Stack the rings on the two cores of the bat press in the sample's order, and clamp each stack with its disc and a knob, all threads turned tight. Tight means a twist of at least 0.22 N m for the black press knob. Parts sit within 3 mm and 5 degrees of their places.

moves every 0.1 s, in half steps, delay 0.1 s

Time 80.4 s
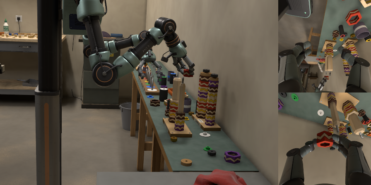C514 R556572648549582529449500586034t500475644i512526646m488526646e468573610 L521600751514582444597500525072t500545645i512456647m488456647e435570783

R480500546500488500500
R488502522
hold
R497500497501500501500
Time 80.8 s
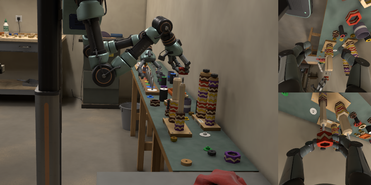C514 R552572657547582532443501582034t500475644i512526646m488526646e466576627 L521600751514582444597500525072t500545645i512456647m488456647e435570783

hold
R499498499
R500502500
R499528499498498504500
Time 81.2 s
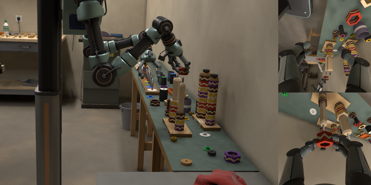C514 R552572657547582533443500582034t500475644i512526646m488526646e466576627 L521600750514582444597500525072t500545645i512456647m488456647e435570783

R499554496497498506500
R499556496
R499546496
R499556499500500500500
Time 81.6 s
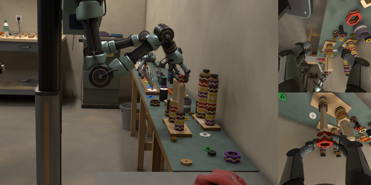C514 R553582656544584532442499581034t500475644i512526646m488526646e462577627 L521600751514582444597500525072t500545645i512456647m488456647e435570783

R499574499
R497594500
R497602500
R497600500
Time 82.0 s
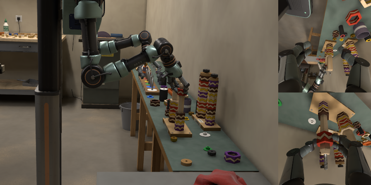C514 R553596656544584532442499581034t500475644i512526646m488526646e455578626 L521600751514582444597500525072t500545645i512456647m488456647e435570783

R499586499
R499566499
R499544499
R497520500
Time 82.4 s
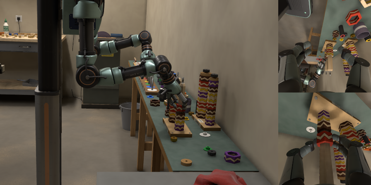C514 R553615656544584532442499581034t500475644i512526646m488526646e449578627 L521600751514582444597500525072t500545645i512456647m488456647e435570783

R497506500
hold
R499500499
Rt500517495i500485496m500486496
R499502499t500506499i500495499m500495499
R499504499t500499500i500501500m500501500
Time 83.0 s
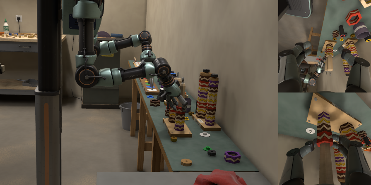C514 R553617656544584532442499581034t500474645i512526646m488526646e449578627 L521600751514582444597500525072t500545645i512456647m488456647e435570783

R499502499t500498500i500502500m500502500
R496498496t500497500i500503500m500503500
R485482490t500496500i500504500m500504500
R470470479500502500500t500487500i500512500m500512500
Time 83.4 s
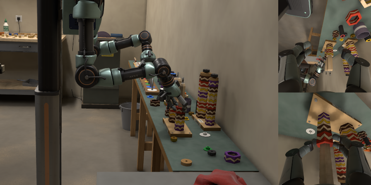C514 R552617656544584532442499581040t500471645i512529647m488528646e449578627 L521600751514582444597500525072t500545645i512456647m488456647e435570783

R462468467500508500500t500485500i500514500m500514500
R462474459501516499500i500512500
R474486451503526497500t500493500m500507500
R488500443502532496500
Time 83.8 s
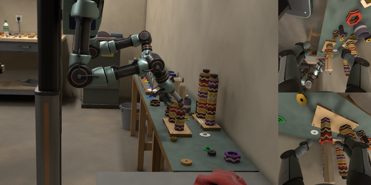C514 R545612649547583529449499586067t500457645i512541647m488541646e442577619 L521600751515582444597500525072t500545645i512456647m488456647e435570783

R503510432502536496500
R513516425502538496500
R525518425500538494500
R535518423500538494500
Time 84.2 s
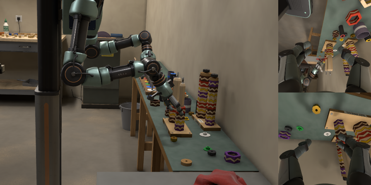C514 R547614635555582517472499596070t500456645i512543647m488543646e437574608 L521600751514582444597500525072t500545645i512456647m488456647e435570783

R548516423500540494500
R558516422499540496500
R569518422499540496500
R575518425499538496500
